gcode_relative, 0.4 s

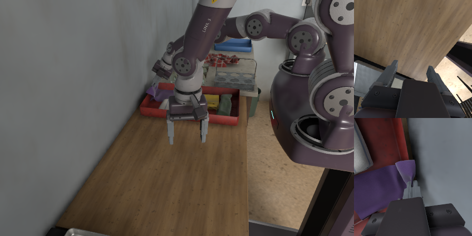R 682 -431 859, 52 0 -85, 85 6 52, 4. L 373 148 995, 1 0 -100, -94 -34 -1, 79. Base. Camera 251 685 1419, 23 -81 -55, -97 -26 -2

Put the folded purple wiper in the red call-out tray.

T1 G91 G1 X-1.9 Y-0.7 Z8.3 A0.0 B0.4 C0.0 S0.0
